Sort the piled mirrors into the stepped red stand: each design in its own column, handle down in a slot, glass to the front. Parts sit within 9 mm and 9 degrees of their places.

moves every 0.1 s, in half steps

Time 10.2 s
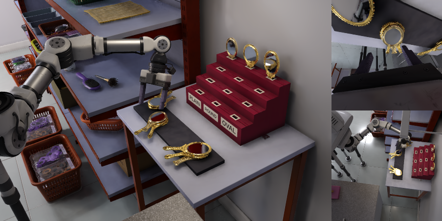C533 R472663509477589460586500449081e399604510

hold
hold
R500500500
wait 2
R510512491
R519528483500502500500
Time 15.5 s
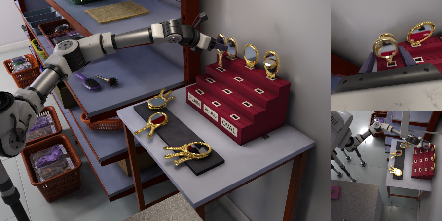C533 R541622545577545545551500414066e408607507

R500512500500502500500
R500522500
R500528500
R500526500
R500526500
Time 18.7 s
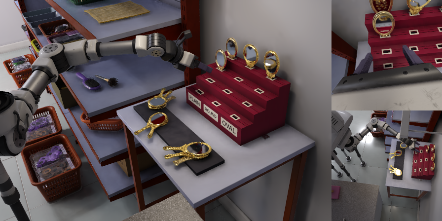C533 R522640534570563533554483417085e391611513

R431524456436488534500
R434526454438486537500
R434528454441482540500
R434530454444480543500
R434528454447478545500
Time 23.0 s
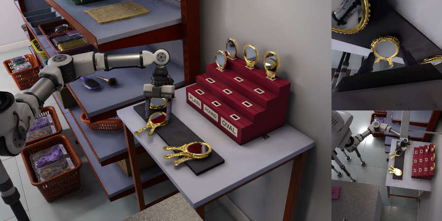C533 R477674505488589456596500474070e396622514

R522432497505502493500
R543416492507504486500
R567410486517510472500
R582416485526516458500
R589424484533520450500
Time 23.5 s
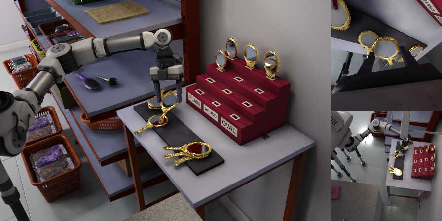C533 R492654502506595470592483464070e399611511

R589430484536520449500
R592436482539522451500
R593438483543522452500
R593440483549520454500
R593440483550520456500
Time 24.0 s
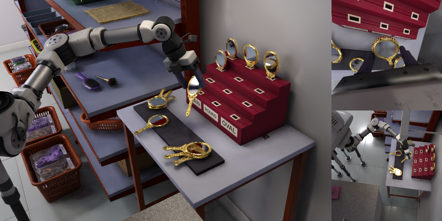C533 R515638498543590502571467438070e402601508

R594442481553518460500
R595444484555516460500e538490482
R597444484558514464500e550502480
R600448488558514468500e561518480
R607448492557510472500e572508467
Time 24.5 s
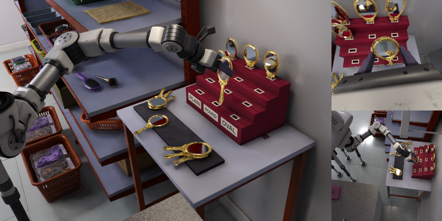C533 R538624494568567531554482418070e413598502

R614452497552506474500
R618458505538504482500
R612472513523502489500
R588490521510500495500
R558502523
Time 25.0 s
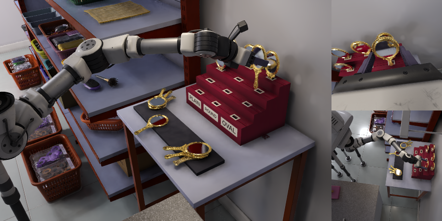C533 R567616496577546544550499414070e433601489

R526504516
hold
R501500503
hold
R499500502
hold
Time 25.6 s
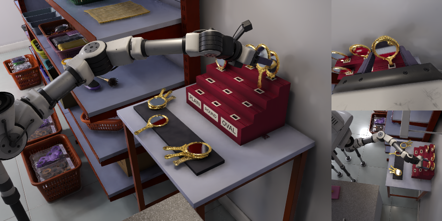C533 R569616498577546544550499414070e436602487

hold
hold
R500508500
R500516500501502498500
R500522500
R500522500
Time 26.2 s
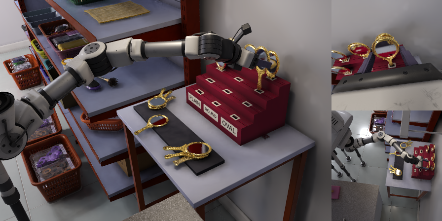C533 R569619498577546544550499413070e436604488

R501528498
R500536500
R500542500
R500544500
R498542499
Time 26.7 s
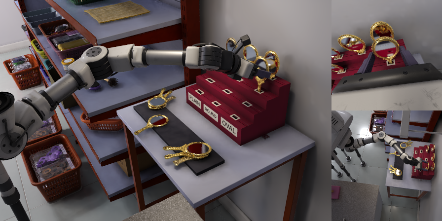C533 R569627498577545544550499413070e436608490

R498536499
R498526499
R500516500
R500508500
hold
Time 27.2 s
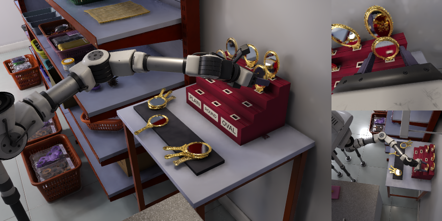C533 R569635498577545544550499413070e436611491

hold
R500500500499500502524
hold
hold
hold
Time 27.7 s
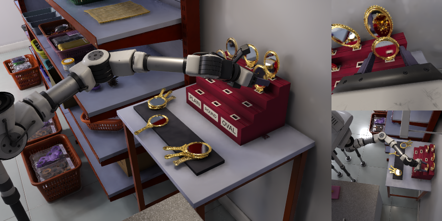C533 R569635498577546544550500413070e436611490

hold
hold
hold
hold
hold
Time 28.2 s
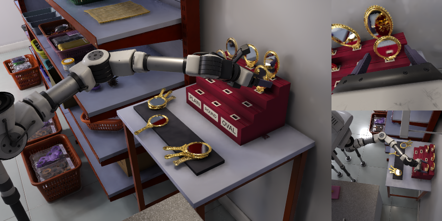C533 R569635498577546544550500413094e436611491

hold
hold
R482498491e486486510
R459498483
R425500479493500506500
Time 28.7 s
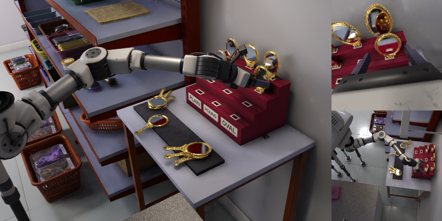C533 R565634496577546544550500413094e433609493

R401508481486500516500
R386516492475498529500
R387524501466498541500
R392532510459496549500
R395534513457496553500
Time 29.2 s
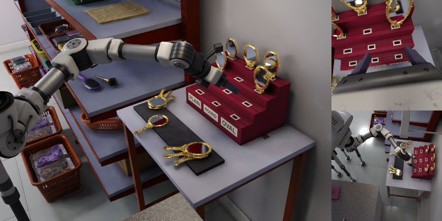C533 R538639494561573531552493415094e417604502

R398534516459496553500
R398534516459496553500
R398536518459494555500
R398536518460494556500
R400536519462494557500
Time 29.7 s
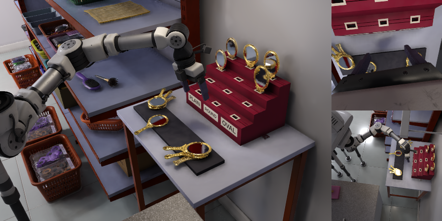C533 R512648499519598502560490420094e413606505

R400536519464494557500
R398540518464494557500e509516499
R398544518467494554500e503500499
R397550520475496546500e488492504
R404554518481496534500e471490511
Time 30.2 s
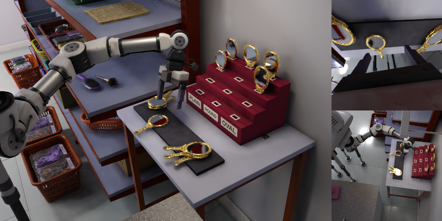C533 R486659503474593474566498425094e412608506

R431554513489498519500e470500512
R463544508
R485528501
hold
R500500500
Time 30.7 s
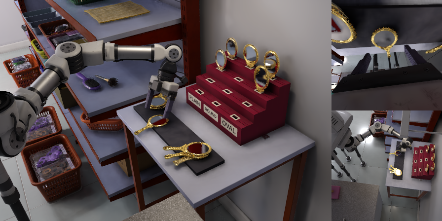C533 R476669505467589469567499426094e407609508

hold
hold
hold
R499514502
R501528503500502500500
R501538503500504500500
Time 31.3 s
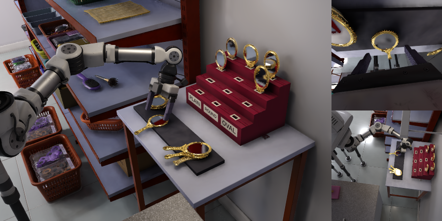C533 R476672506466589470566499425094e408610508

R502538501
R500532500
R500524500500502500500
hold
R500504500
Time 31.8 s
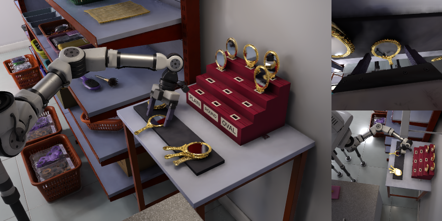C533 R476678506466589470565500424094e408614509

hold
hold
R500500500502500501492
hold
R500500500500500500500
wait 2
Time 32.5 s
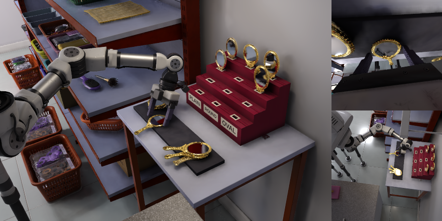C533 R476678506466589471565500424086e408614509

R500500500500500500492
hold
R500500500500500500492
hold
R500500500500500500492
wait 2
R500482500
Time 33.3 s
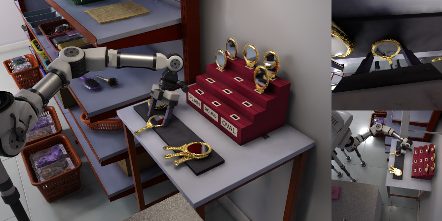C533 R476678506466589470565500424079e408614509

R504462499501500498500
R518434502505500493500
R535414504510500484500
R552406504517502470500
R562410506525504456500
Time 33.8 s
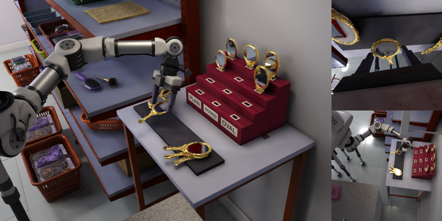C533 R483661506476594477565498424079e408604507

R567418508529506449500
R570424506533506446500e461472503
R573428505534506447500e464488506
R574430506534506447500e471504511
R576428507536506447500e476498506
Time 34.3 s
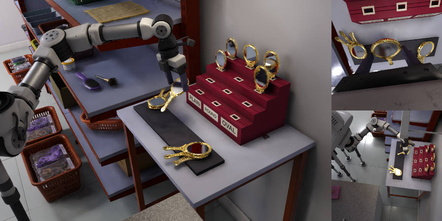C533 R501642508522597506558492419079e399597507

R576432508536504447500e480496503
R576434507538504448500e490506505
R578436509538504448500e498514506
R583438511540504449500
R588442515539502451500
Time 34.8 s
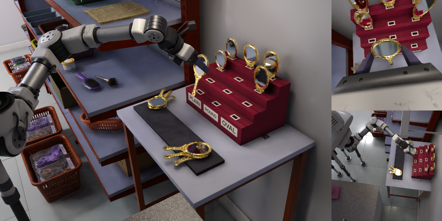C533 R519626510559575532553495415079e397598508

R601446520535502457500
R613454529527502467500
R617474536515500482500
R606494541507500492500
R579510535
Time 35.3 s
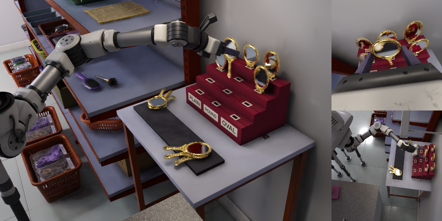C533 R546615517576546545551500414079e415602502

R551516529
R524512517
R508508507
hold
hold
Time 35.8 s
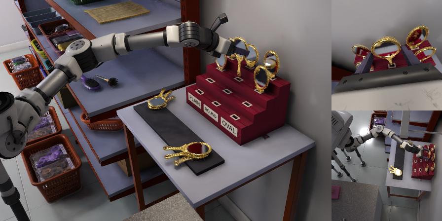C533 R555617521577546545550500414079e421605500

hold
R500510500
R500518500
R502524501
R500524500
R501530498
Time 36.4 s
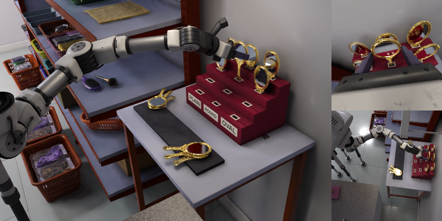C533 R555621521577546545551500414079e421607500

R500536500
R500542500
R498546499
R498544499e498514506
R500538500
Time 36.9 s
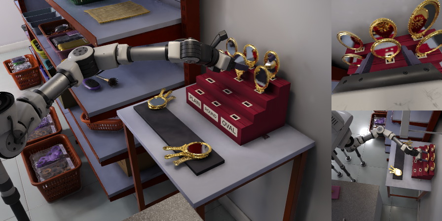C533 R555632521577546545551500414079e421612502

R500526500
R500516500
R500506500
hold
hold
